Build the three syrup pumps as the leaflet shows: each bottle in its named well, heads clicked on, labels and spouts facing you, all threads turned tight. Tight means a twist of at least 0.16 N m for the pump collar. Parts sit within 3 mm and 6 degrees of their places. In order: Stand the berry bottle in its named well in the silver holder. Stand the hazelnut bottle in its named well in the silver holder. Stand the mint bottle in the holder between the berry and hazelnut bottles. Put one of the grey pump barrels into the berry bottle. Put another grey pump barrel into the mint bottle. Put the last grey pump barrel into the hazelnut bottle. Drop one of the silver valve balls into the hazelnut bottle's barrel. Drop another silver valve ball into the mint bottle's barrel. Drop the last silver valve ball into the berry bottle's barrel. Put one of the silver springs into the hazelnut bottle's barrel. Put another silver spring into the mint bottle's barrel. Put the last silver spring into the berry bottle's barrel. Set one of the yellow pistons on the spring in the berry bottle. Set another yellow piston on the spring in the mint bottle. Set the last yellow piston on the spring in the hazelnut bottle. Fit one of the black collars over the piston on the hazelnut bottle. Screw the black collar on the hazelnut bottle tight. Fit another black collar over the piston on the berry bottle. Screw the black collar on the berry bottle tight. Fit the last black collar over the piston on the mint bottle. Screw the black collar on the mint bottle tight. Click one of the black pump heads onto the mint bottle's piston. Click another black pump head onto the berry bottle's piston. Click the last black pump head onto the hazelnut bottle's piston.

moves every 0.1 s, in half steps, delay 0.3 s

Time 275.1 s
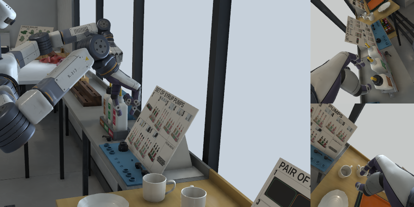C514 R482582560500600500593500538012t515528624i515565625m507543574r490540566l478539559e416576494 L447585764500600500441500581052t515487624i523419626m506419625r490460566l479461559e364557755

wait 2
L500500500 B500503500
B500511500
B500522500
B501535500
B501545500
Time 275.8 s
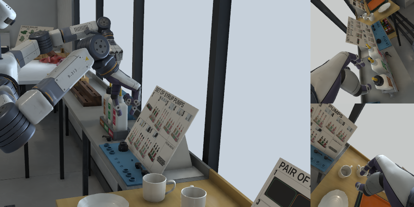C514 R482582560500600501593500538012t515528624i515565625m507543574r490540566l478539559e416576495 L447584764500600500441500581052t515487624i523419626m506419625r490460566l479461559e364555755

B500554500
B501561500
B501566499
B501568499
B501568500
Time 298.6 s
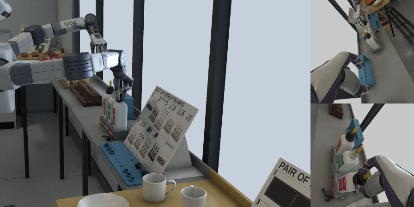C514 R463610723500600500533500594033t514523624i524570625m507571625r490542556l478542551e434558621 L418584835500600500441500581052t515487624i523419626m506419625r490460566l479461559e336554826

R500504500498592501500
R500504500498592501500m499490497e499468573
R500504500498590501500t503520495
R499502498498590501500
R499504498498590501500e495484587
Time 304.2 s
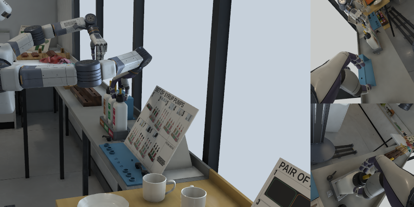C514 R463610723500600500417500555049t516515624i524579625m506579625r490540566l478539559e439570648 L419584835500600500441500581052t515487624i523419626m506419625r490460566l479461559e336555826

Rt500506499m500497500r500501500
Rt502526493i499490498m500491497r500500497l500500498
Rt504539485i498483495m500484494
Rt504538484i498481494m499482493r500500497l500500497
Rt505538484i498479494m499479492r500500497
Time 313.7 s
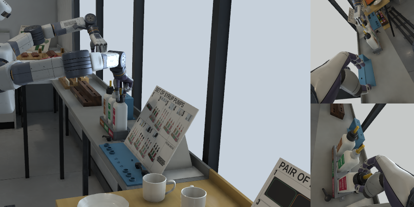C514 R463611723500600500531500595033t515523624i524569625m507571625r490543556l478542551e434557621 L419584835500600500441500581052t515487624i523419626m506419625r490460566l479461559e336555826

R502502499499582502500t503522494i498491498
R501502502498578501500t505534488i497484496m499482494
R501502502498570501500t505540483i497481494m499479492e497472557
R500502500500566500500t505542482i498479493m499478491r499500500
R500502500500566500500
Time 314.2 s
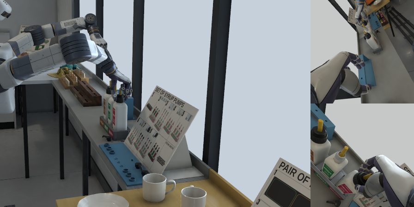C514 R463611722499600501584500554033t515523624i524569625m506571625r490543556l478542551e431545627 L419584835500600500441500581052t515487624i523419626m506419625r490460566l479461559e336555826

R500502500498564501500t504538485i498481494m500479492e496482562
R500502500499560502500t506541482i497479493m500477491
R500502500499556502500
R498502499500552500500
R498502499498546501500t511542482
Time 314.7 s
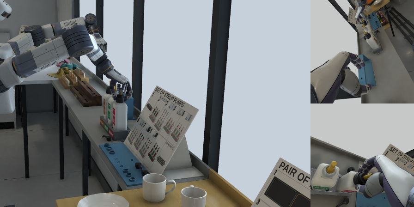C514 R463611723500600501600500506031t513523624i525568625m506571625r490543556l478542551e430539641 L419584835500600500441500581052t515487624i523419626m506419625r490460566l479461559e336555826

R498502499499540502500
R500502500499530502500t515542482m498475490e497498530
hold
R499502498500506500500t517542481
R499502498
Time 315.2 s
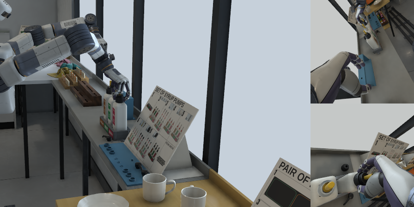C514 R463611723500600500593500463030t508524624i526566625m507572626r490543556l478542551e430539652 L419584835500600500441500581052t515487624i523419626m506419625r490460566l479461559e336555826

hold
R500502500501504502500
R500502500501512502500t518542481i494480493
R500502500500518500500
R499502498500516500500
Rt520543481
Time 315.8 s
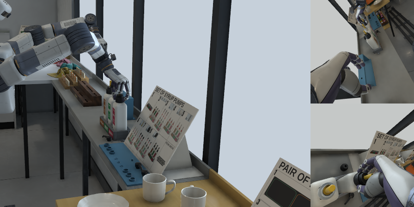C514 R463611723500600500592500460030t509524624i526566625m505571626r490543556l478542551e429538654 L419584835500600500441500581052t515487624i523419626m506419625r490460566l479461559e336554826

hold
Rt521543480m501475489
Rt520542481m501476490
Rt511521495i498490497m500488496
R499502498t499500500i499500500m499500500
Rt500498500i500502500m499502500
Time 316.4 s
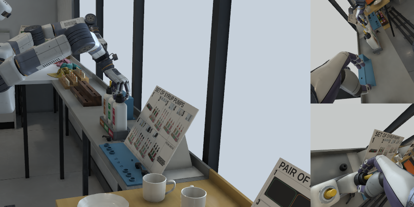C514 R463611723500600501589500454031t508524624i524567625m505572626r490543556l478542551e429539655 L419584835500600500441500581052t515487624i523419626m506419625r490460566l479461559e336554826

Rt501496500i499505500m499504500
Rt504489500i500512500m499511500r500499502l500499502
Rt506488500i499514500m500511499r500499504l501497503
Rt505494500i499508500m501504499r501497505l501498505
Rt504500500i499501500m501498499r500499506
Rm501497500l500500502
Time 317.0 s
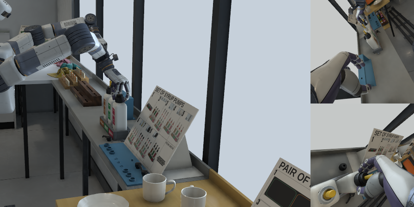C514 R463612722500600500588500453043t508518624i524573625m505578626r490542556l478541552e429539656 L419584835500600500441500581052t515487624i523419626m506419625r490460566l479461559e336554826

Rr500501503l500500502
Rr500500502
Rr500500502l501500502
hold
R500496500l500500502
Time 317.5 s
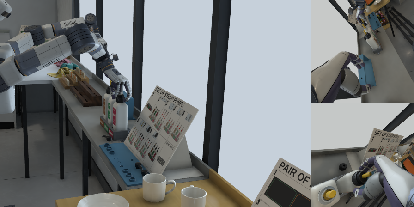C514 R463612723500600501588500452053t514513624i523580625m506581625r490541565l478539558e429539656 L419584835500600500441500581052t515487624i523419626m506419625r490460566l479461559e336554826

R500484500l500500501
R500466500
R500444500500498500500
R497432497498494501500
R489440491496476501500e485468471
R481460485494460502500e488474453
R478480484492446502500e493484444
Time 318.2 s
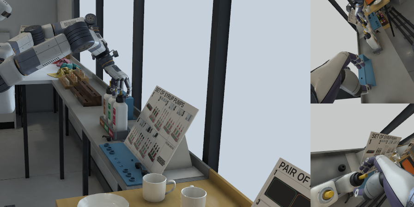C514 R463606723500600501588500453053t514512624i523580625m506581625r490541566l479539560e428537655 L419584835500600500441500581052t515487624i523419626m506419625r490460566l479461559e336554826

R483492484492442502500e498496440
R492500488492440500500e502504443
R502500491494440500500e505510446
R511500497494440500500e506514450
R518500499493442498500
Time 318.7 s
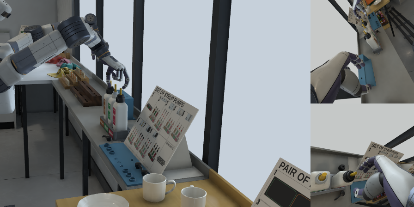C514 R459597720499600495599500484053t514512624i523580625m506581625r490541566l479539560e426531644 L419584835500600500441500581052t515487624i523419626m506419625r490460566l479461559e336555826

R523502499493442496500
R525502501493442496500
R527500500494440495500
R529500500494440495500e505524463
R529500500494440495500
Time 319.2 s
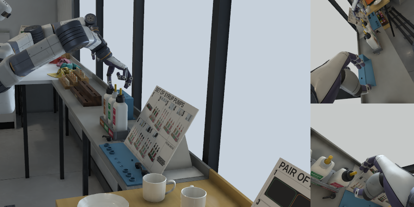C514 R462597718504599490594499535053t514512624i523580625m506581625r490541566l479539560e427535632 L419584835500600500441500581052t515487624i523419626m506419625r490460566l479461559e336555826

R532504501494442494500
R534514500496442493500
R536528502496442493500
R539554505496444495500e519554492
R540580507496452495500e520556504
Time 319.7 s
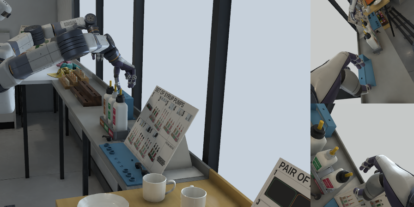C514 R468597718513598488569500573053t514512624i523580625m506581625r490541566l479539560e429542624 L419584835500600500441500581052t515487624i523419626m506419625r490460566l479461559e336555826

R538598509498464494500e519558509
R533604511501476496500e519560515
R528606510501484498500e518560518
R526606509499486498500e518562524
R526596509499488498500e513556521
